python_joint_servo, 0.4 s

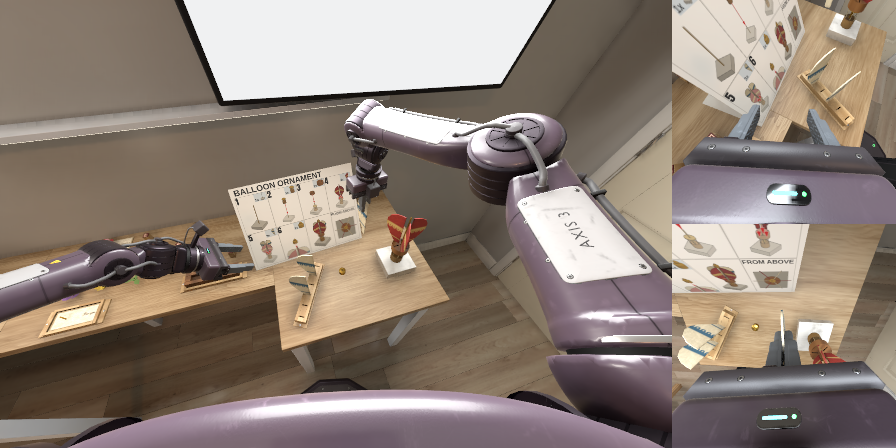R joints 99 7 -118 48 -75 25 -70, 627 -116 228, -1 -1 -100, 38 -93 0, 2. L joints 95 80 -126 110 -19 13 -116, 491 248 178, 41 -60 -69, -82 -57 0, 68. Torso joints 788. Base. Camera 134 -1 735, 64 -3 -76, -5 -100 0
right.servo_j([1.729, 0.120, -2.067, 0.846, -1.316, 0.431, -1.218])
right.gripper.move(0.002)
left.servo_j([1.654, 1.388, -2.193, 1.914, -0.331, 0.223, -2.028])
left.gripper.move(0.068)
torso.move(0.788)
base.move(0.000, 0.000, 0.000)

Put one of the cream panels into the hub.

right.servo_j([1.823, 0.362, -2.121, 0.967, -1.320, 0.449, -0.850])
right.gripper.move(0.000)
left.servo_j([1.658, 1.391, -2.192, 1.916, -0.337, 0.225, -2.028])
torso.move(0.785)
